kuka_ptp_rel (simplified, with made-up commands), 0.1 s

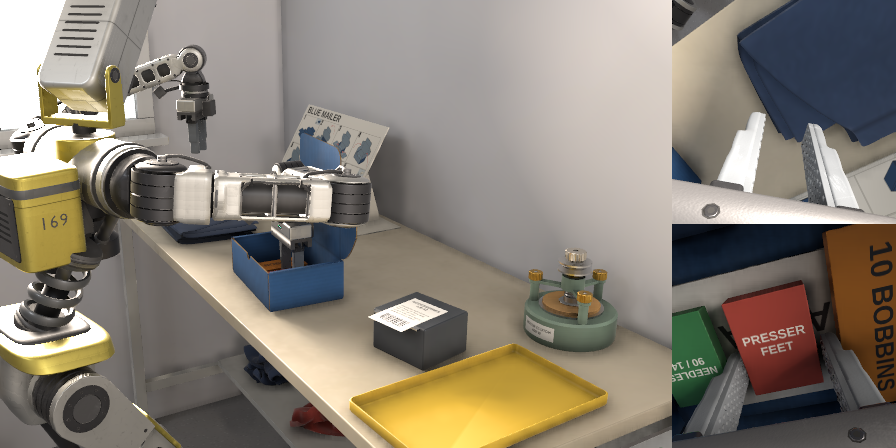R joints 83 36 -93 108 -98 85 -89, 409 -116 24, 0 0 -100, 33 94 0, 55. L joints 102 52 -80 91 98 -109 -18, 461 281 226, 1 -1 -100, 86 52 0, 30. Torso joints 337. Base. Camera -563 -1255 612, 66 68 -31, 72 -70 0

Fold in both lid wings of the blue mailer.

R: PTP_REL {A1 1.75, A2 0.25, A3 1.28, A4 1.14, A5 1.98, A6 1.86, A7 0.63}
L: PTP_REL {A1 0.00, A2 0.08, A3 0.02, A4 0.11, A5 0.02, A6 0.01, A7 0.03}
